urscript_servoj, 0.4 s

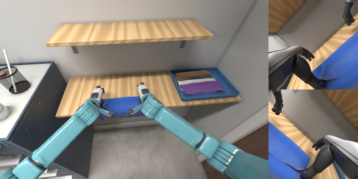R joints 30 16 -46 97 -18 -62 56, 564 -95 34, 39 0 -92, 92 -1 39, 83, tips 15 -5 123, 21 93 125, 4 93 125. L joints 29 20 -44 98 -15 -59 54, 566 118 34, 39 -1 -92, -92 1 -39, 83, tips 15 5 123, 21 -93 126, 4 -93 125. Torso joints 328. Base. Camera 139 -9 563, 67 -8 -74, -12 -99 0
servoj([0.5186, 0.2844, -0.8113, 1.6903, -0.3214, -1.0819, 0.9790]) # right
rq_move(34) # right
set_thumb([0.015, -0.005, 0.123]) # right
set_index([0.021, 0.093, 0.125]) # right
set_middle([0.004, 0.093, 0.125]) # right
servoj([0.4998, 0.3480, -0.7728, 1.7176, -0.2640, -1.0236, 0.9435]) # left
rq_move(33) # left
set_thumb([0.015, 0.005, 0.123]) # left
set_index([0.021, -0.093, 0.126]) # left
set_middle([0.004, -0.093, 0.125]) # left
set_torso([0.328])
set_base([0.000, 0.000, 0.0000])

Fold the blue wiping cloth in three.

servoj([0.4341, 0.3080, -0.8255, 1.7828, -0.4914, -1.0561, 1.0503]) # right
rq_move(26) # right
set_thumb([0.015, -0.007, 0.123]) # right
set_index([0.021, 0.094, 0.125]) # right
set_middle([0.004, 0.094, 0.125]) # right
servoj([0.4186, 0.3783, -0.7860, 1.8137, -0.4261, -0.9976, 1.0275]) # left
rq_move(29) # left
set_torso([0.327])
set_base([0.000, 0.000, -0.0002])
